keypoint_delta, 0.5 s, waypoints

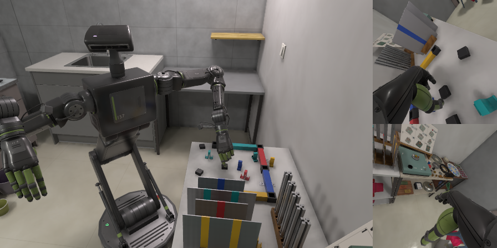R -431 485 511, 0 100 0, 61 0 -80, 96, tips 15 -12 123, 21 106 124, 4 106 125, -13 107 122, -28 104 102. L 187 747 925, 27 96 -4, 12 1 99, 28, tips 15 -17 124, 15 -77 125, 6 -44 74, -10 -40 66, -22 -39 59. Base. Camera 793, 0 50 87, 100 0 0

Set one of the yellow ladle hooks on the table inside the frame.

R501500500 L541478499495501494497501511t500494500i500507500m500500500r500500499l500500500 B500500499
